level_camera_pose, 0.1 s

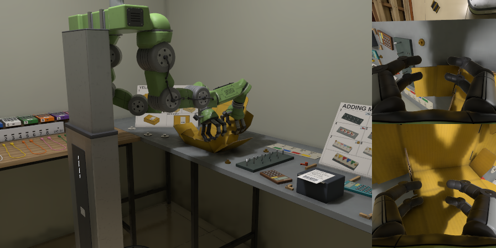R 235 421 1739, -15 92 37, -61 -38 70, 43, tips 18 -29 130, 18 30 131, -18 30 131, -18 -30 130. L 142 423 1555, 30 87 -39, -54 50 68, 45, tips 18 31 131, 18 -30 131, -18 -31 131, -18 30 130. Base. Camera 510, 0 22 98, 100 1 0
R559605685485592537439462570043t500500500i500500500m500500500r500500500 L535606639530587461446550568045t500500500i500500500m500500500r500500500 B500500500

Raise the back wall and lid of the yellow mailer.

R555607682482592535441461571045t501498501r500499500 L537606640530587460447550568045r500502501
